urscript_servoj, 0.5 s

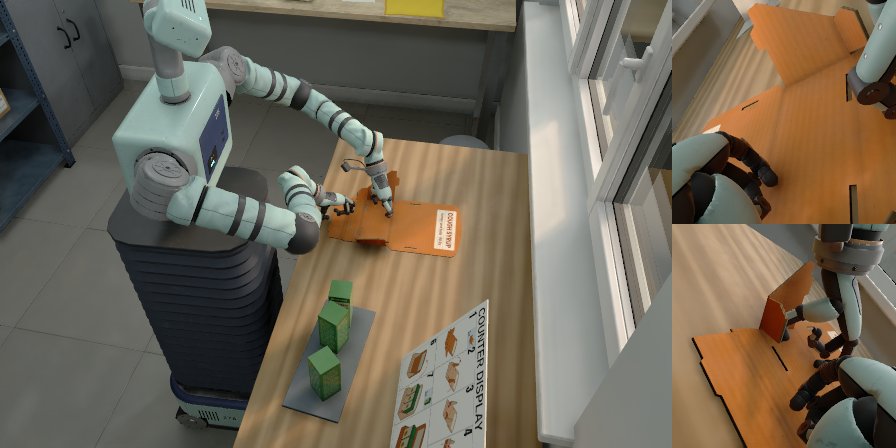R joints 69 9 -97 98 45 -94 130, 350 115 11, 10 4 -99, 94 32 11, 31, tips 13 9 91, 13 70 91, 5 37 63. L joints 33 45 -44 94 78 -59 1, 471 166 1, 0 1 -100, -60 80 1, 32, tips 13 -9 91, 13 -70 91, 5 -37 63. Torso joints 323. Base. Camera 521 -1026 1161, -11 69 -71, 99 13 -2
servoj([1.2111, 0.1550, -1.6847, 1.7122, 0.7895, -1.6479, 2.2652]) # right
rq_move(156) # right
set_thumb([0.013, 0.009, 0.091]) # right
set_index([0.013, 0.070, 0.091]) # right
set_middle([0.005, 0.037, 0.063]) # right
servoj([0.5825, 0.7842, -0.7670, 1.6344, 1.3532, -1.0345, 0.0223]) # left
rq_move(155) # left
set_thumb([0.013, -0.009, 0.091]) # left
set_index([0.013, -0.070, 0.091]) # left
set_middle([0.005, -0.037, 0.063]) # left
set_torso([0.323])
set_base([0.000, 0.000, 0.0000])

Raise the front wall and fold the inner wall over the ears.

servoj([1.2028, 0.1507, -1.6957, 1.6590, 0.7571, -1.5839, 2.2336]) # right
rq_move(155) # right
set_thumb([0.013, 0.009, 0.090]) # right
servoj([0.5779, 0.7702, -0.7731, 1.6041, 1.3504, -1.0224, 0.0003]) # left
rq_move(132) # left
set_thumb([0.013, -0.005, 0.091]) # left
set_index([0.012, -0.078, 0.093]) # left
